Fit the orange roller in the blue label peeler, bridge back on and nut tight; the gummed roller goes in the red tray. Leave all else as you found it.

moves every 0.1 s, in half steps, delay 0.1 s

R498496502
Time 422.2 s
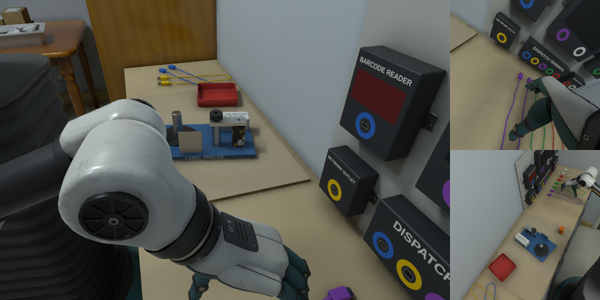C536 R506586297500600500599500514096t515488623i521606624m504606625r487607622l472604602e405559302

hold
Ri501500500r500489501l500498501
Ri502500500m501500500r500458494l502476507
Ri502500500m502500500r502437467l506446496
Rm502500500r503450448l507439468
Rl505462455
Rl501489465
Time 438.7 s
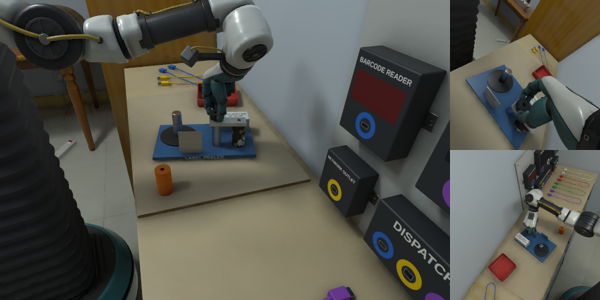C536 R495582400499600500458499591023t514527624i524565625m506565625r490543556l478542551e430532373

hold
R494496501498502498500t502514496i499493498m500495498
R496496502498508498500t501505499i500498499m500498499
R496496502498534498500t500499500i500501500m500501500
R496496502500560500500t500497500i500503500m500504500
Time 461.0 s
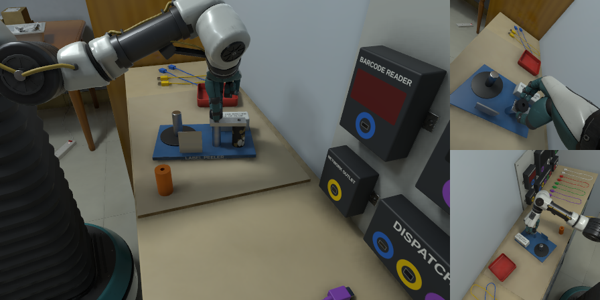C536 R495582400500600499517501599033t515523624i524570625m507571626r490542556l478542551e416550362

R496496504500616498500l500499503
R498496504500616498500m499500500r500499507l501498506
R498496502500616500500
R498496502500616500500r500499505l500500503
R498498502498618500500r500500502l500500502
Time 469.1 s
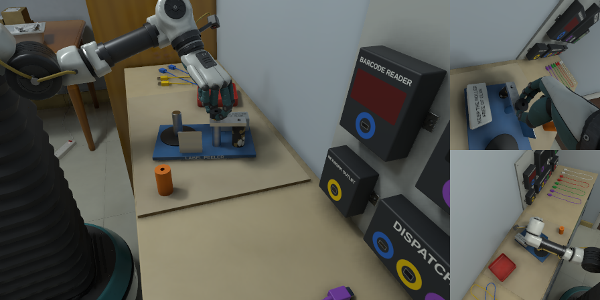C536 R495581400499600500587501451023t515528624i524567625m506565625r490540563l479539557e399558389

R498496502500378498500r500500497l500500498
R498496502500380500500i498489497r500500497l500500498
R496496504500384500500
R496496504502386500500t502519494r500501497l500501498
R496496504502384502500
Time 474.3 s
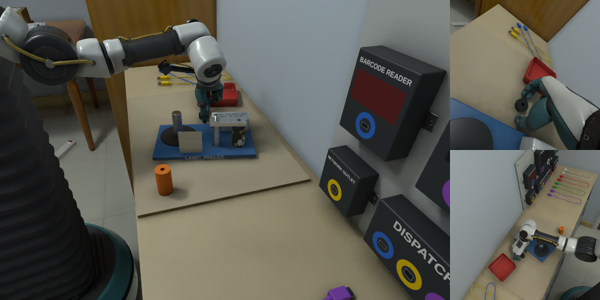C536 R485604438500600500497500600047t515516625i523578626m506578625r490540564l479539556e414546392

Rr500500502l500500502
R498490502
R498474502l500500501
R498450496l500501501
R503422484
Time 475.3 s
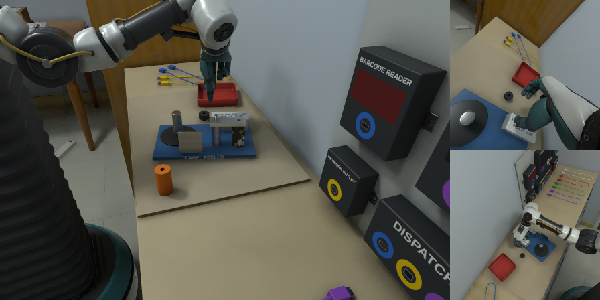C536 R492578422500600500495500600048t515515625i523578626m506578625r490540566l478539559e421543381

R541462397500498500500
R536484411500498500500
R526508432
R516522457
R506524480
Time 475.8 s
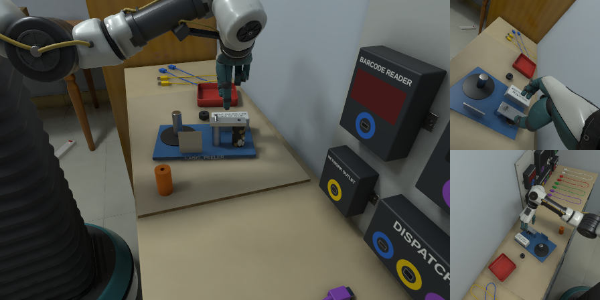C536 R501576401500600500494500600048t515515625i523578626m506578625r490540566l478539559e428536369

R498514496
R496506502
R496500502
hold
hold
hold
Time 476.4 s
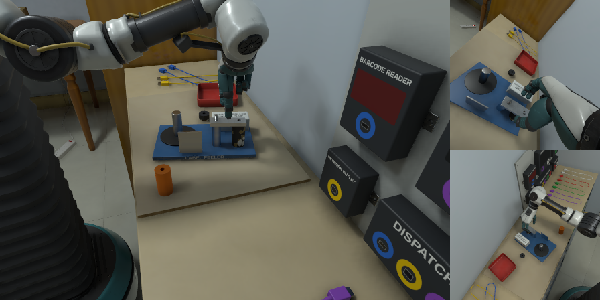C536 R502578401500600500494500600048t515515625i523578626m506578625r490540566l478539559e428536369

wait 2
R498508502t500506500i500494500m500495500
R498520502500498500500
R496530502i500494500m500495500
R498530502t500505500i500494500m500495500
R496524502t500504500i500494500m500495500
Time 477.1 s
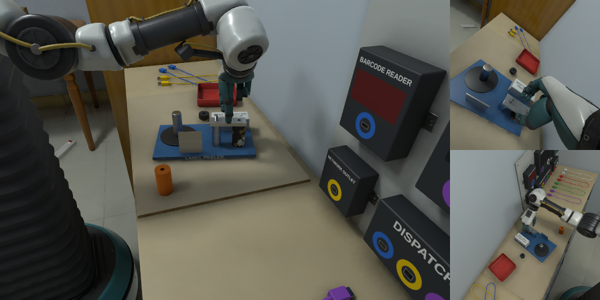C536 R502584401500600500493500600035t515522625i523570626m506572625r490540566l478539559e428536370

R498514502t500505500i500494500m500495500
R496506500t500505500i500494500m500495500
Rt500505500i500494500m500495500
R496498500t500500499i500499500m500495500
Rt500505499i500496499m500499499
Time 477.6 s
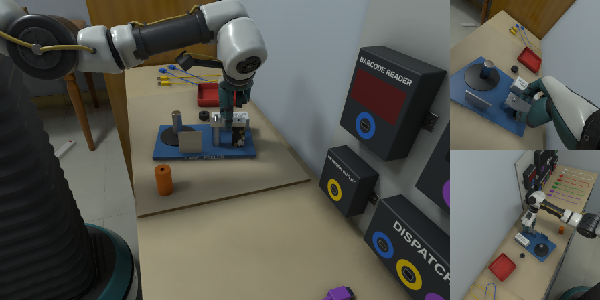C536 R502587401500600500494500600025t515525625i524565626m506565626r490540566l478539559e428536371

Rt501511497i499493498m500497498r500500498l501500498
Rt501517496i499491497m500495497r500500497
Rm500494498l501500497
Ri499491497r500500497
R496494502r500500497l501500498
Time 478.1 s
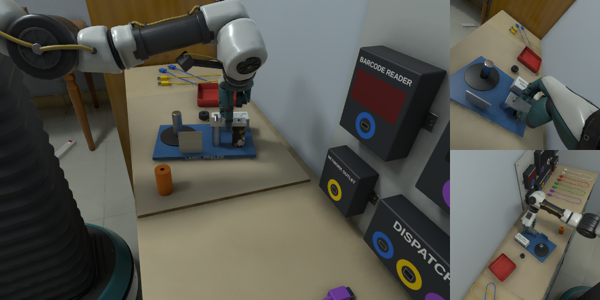C536 R502587401500600500494500600023t515527624i524565626m506565625r490540563l479539556e428536371

R496482502l500500498
R498466500r500500497l500500498
R498454500
R496454498r500501497l500501498
R490464479
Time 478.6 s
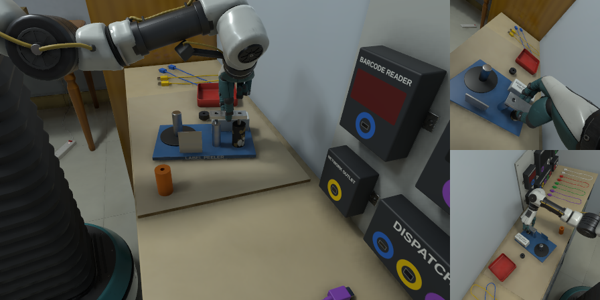C536 R502580401500600500494500600023t515527624i524564626m507565625r490540559l479540553e428536370

R484478456500502500500
R474510427t502515496r500501498l500501498
R470542407500502500500
R468570403500502500500
R473584417500502500500r499502499
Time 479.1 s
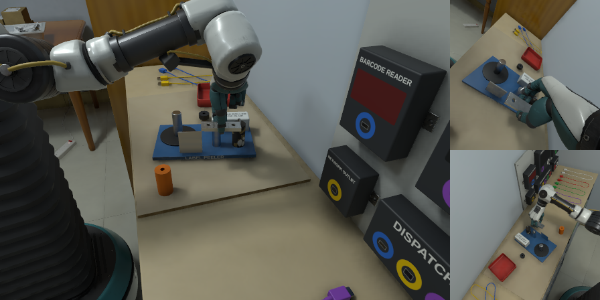C536 R496586382500600500495500600023t515527624i524564626m507565625r490542556l478541551e422542354

R481590446500502500500
R489580471500502500500
R493556491
R496532498
R498512500
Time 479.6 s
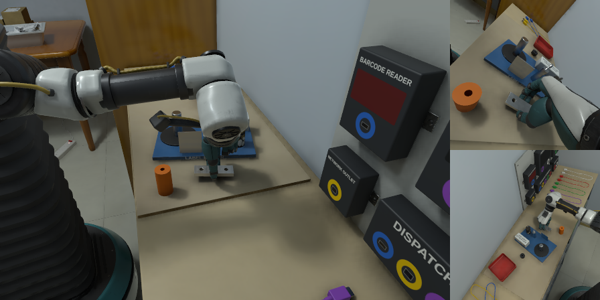C536 R494604374500600500496500600023t515527624i524564626m507565625r490543556l478541551e420543352

R496504500
hold
R496498502
hold
Rt503515496
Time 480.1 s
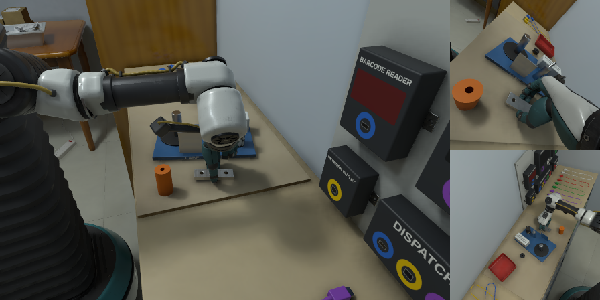C536 R494605374500600500496500600023t515527624i524564626m507565625r490543556l478541551e420543352

hold
Rt501508499i499495499m500497499
Rt499500500i500499500m500500501
Rt499498500i500502500m500502500
Rt500496500i500504500m500504500
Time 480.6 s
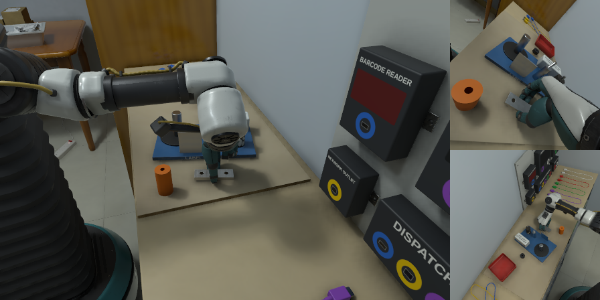C536 R494605374500600500496500600026t515525625i524565626m507566626r490543556l478541551e420543352

Rt500491499i500513499m500511499r500499502l500499501
Rt500490500m500511500r501496503l501497503
Rt500494500r500499505l501498505
Rr500499504
Ri499500500r500501505
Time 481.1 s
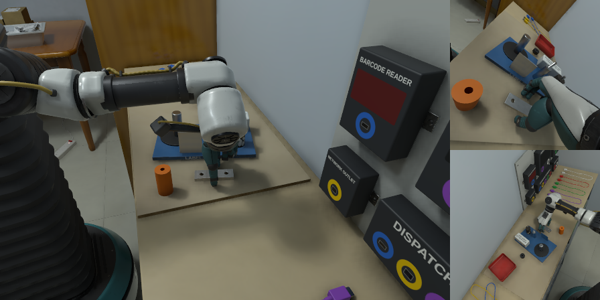C536 R494605374500600500496500600048t515515625i524578625m507578625r490541561l479539555e420543352

Rl500501503
Rr500500503l500500504
Rr500500502l500500502
R496488502l500500501
R496478502r500499501l501500501
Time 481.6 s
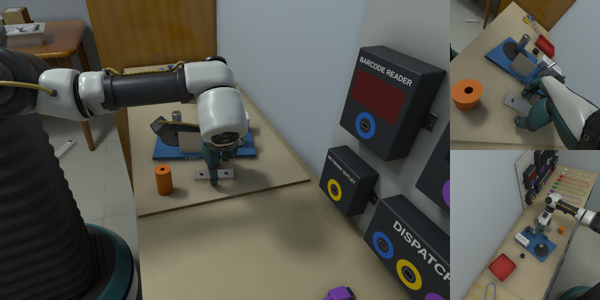C536 R494605374500600500496500600048t515515625i523578625m507578625r490541565l478539559e420543352

R501454508500504500500r500499501
R508422519500510500500
R520400542500516500500
R532400569500522500500
R542416592500524500500
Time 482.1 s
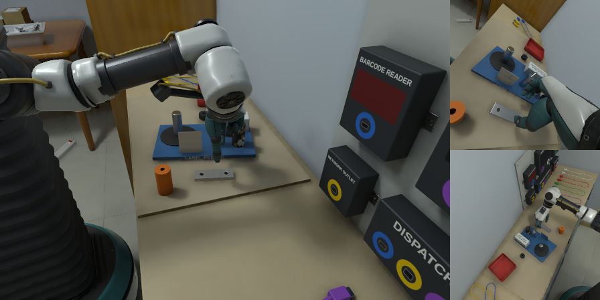C536 R498587382500600500507500600048t515515625i523578625m507578625r490540566l479539560e421543353

R547438599500526500500
R543468586500526500500
R532496567500522500500
R518514542500516498500
R506518519
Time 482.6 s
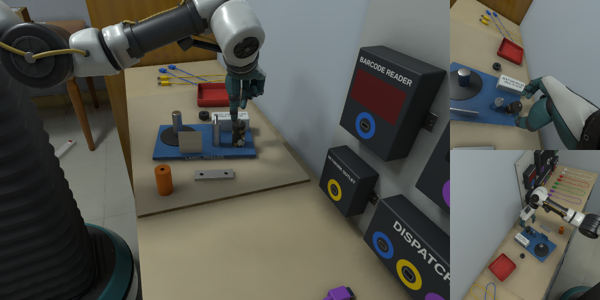C536 R508580401499600500525500597048t515515625i523578625m507578625r490540566l479539560e426538368

R498512504
hold
R496498500
hold
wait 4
R498508500t500506500i500496500m500495500
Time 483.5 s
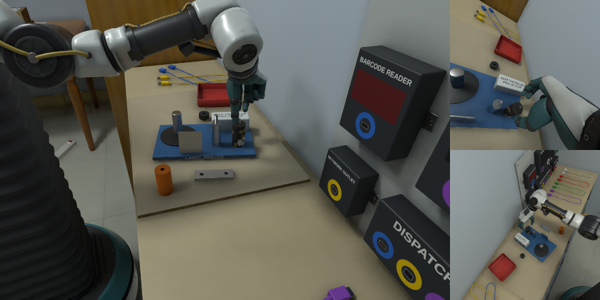C536 R508583402500600500527500596048t515515625i523578625m507578625r490540566l479539560e426539370

R498522500
R498532500i500496500m500495500
R498532498t500505500i500496501m500495500
R498524500t500505500i500496500m500495500
R498514500i500495500m500495500
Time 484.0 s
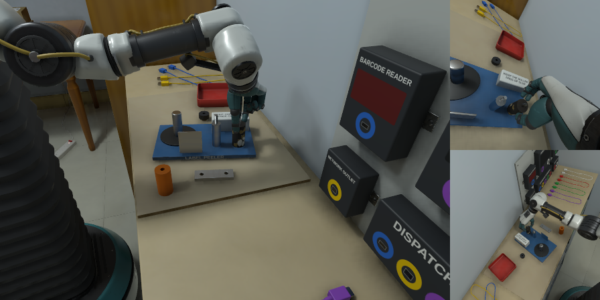C536 R509590401500600500527500596033t515523625i523571626m507570625r490540566l479539560e426538370

R498506502t500505500i500494500m500495500
Rt500505500m500495500
Rt500501500i500495500m500499500
Rt500507498i500498499m500497499l500500499
Rt501514496i499495498m499494497r500500497l500500497
Rt502519494i499493497m499492496
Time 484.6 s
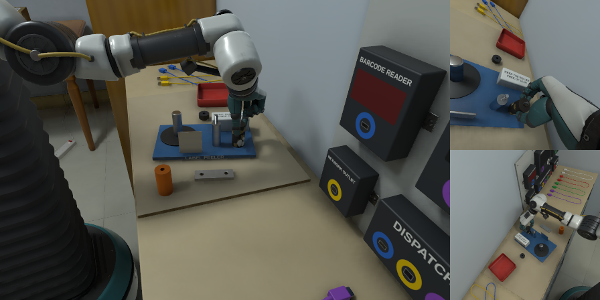C536 R509592401500600500527500596026t515526625i524567626m507566626r490540566l479539559e426538371

Ri499492498r500500497l501500497
R496486502t501517495m500491497r500500497l501501497
R496470502i499491498r500500497
R496450500r500500497l500500498
R496430500r500500497l500500498
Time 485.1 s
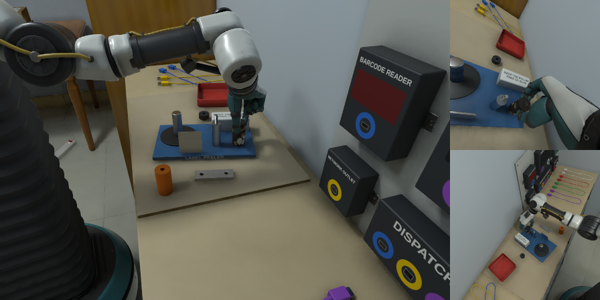C536 R509590401500600500527500596024t516528624i524566625m506566625r490540561l479540555e426538370

R496418500
R498414502r500501498l500501498
R495422514500502500500
R489436537
R478452570500504502500r499501499l500501499
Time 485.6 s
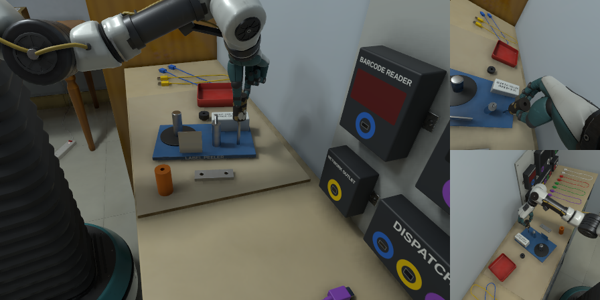C536 R508570403501600500528500596024t516528624i524566625m506566625r491541557l479541552e427537370

R469468602498504502500
R463482623500504500500
R460494629500504500500t500516496r500502499
R463504627500506500500
R463510627
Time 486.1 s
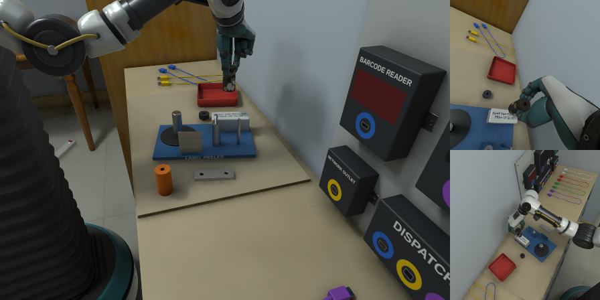C536 R501565430499600500531500595024t515528624i524566625m506566625r490542556l478542551e422539391

R463518627500504498500
R463526623500504498500
R463536617500506500500
R466546607
R472554588500504498500
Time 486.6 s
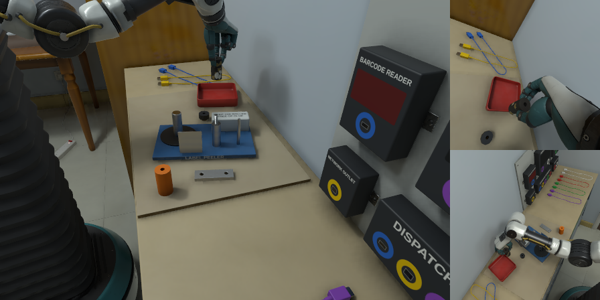C536 R492572461499600500536500593024t515527624i524565625m506566625r490543556l478542551e414535410

R481558561500504498500
R489550531
R495534512
R498516502
hold
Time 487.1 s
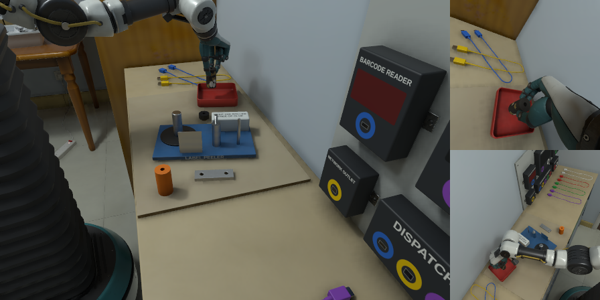C536 R489585472500600500537500593024t515527624i524565625m506566625r490543556l478542551e412533414

hold
hold
R498496500
R498500500
R498512500
R496526500
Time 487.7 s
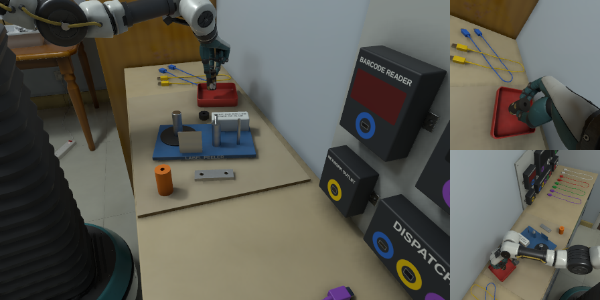C536 R489586472500600500537500593024t515527624i524565625m506566625r490543556l478542551e412533414

R496534500
R498532500
R498520502
R498508502
R496502502
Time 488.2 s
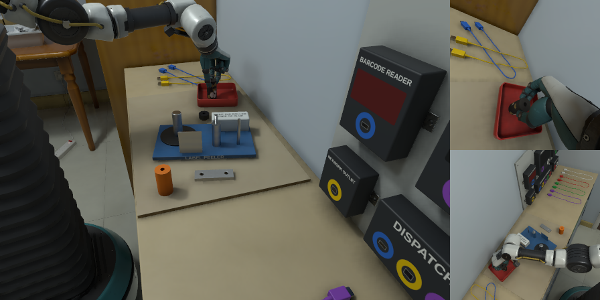C536 R490594472500600500537500593024t515527624i524565625m506566625r490543556l478542551e413532413

hold
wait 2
Rt501513497i499494499m500493498
Rt500504499i499498499m500498499
Rt500499500i500501500m500501500
Rt500497500i500503500m500503500
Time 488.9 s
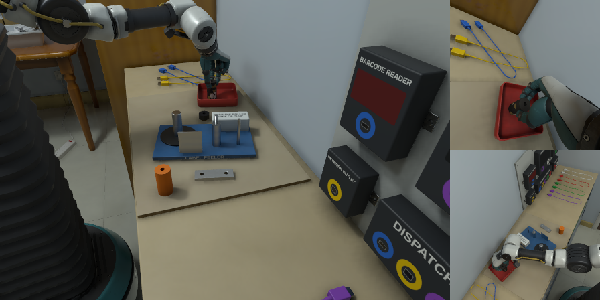C536 R490594472500600500537500593024t515527624i524566625m506566625r490543556l478542551e413532413

Rt500495500i500505500m500505500
Rt500489500i500512500m500512500r500498503l501498502
Rt500491500i500509500m500509500r500498506l500498505
Rt500495500m500505500r500499504l500499504
Rr500500502l500499503
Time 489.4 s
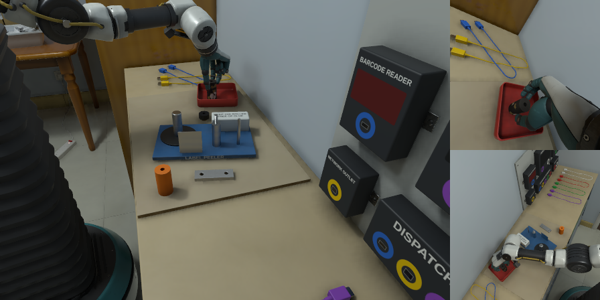C536 R489594472500600500537500593047t515516625i524577625m506578625r490541560l478540554e413532413

Rr500500502l500500502
hold
Rr500500502l501500502
R496492500r500500502l501500502
R496472500r500500502
R496452496r500500502l500500502
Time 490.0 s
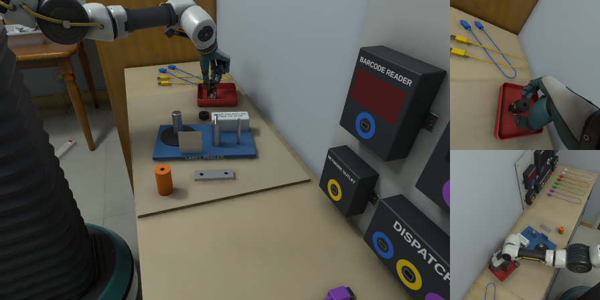C536 R489594472500600500537500593047t515516625i524578625m506578625r490541564l479539558e413532413

R494440475
R487442447500498500500r500499501
R482454414500496500500r500499501
R478462392
R475472375500496502500
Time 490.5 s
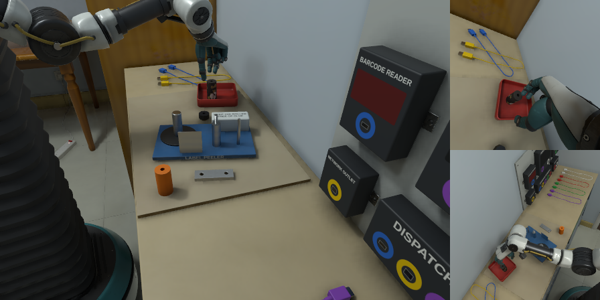C536 R486580457501600500536499593047t515516625i524578625m506578625r490540566l478539560e407545405

R474478367
R474482361498496502500
R474486361498496500500
R472490361498496500500
R472494363500496502500
